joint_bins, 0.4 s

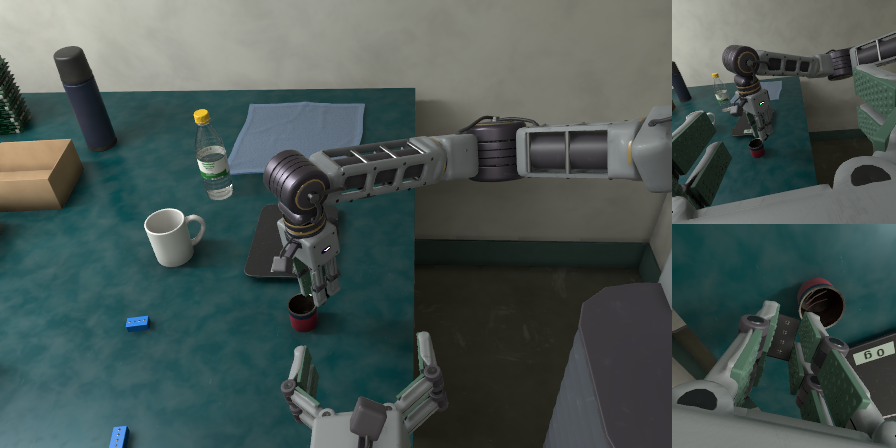R joints 59 37 -51 90 -116 112 -7, 610 -230 117, -5 -6 -100, 74 -67 0, 21. L joints 27 26 -5 116 -72 76 -30, 503 87 359, 3 -100 -7, -98 -5 18, 112. Torso joints 250. Camera 459 469 879, 12 -74 -66, -99 -10 -7

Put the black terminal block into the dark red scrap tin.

149 126 101 99 137 109 117 26 128 128 128 128 128 128 128 255 128
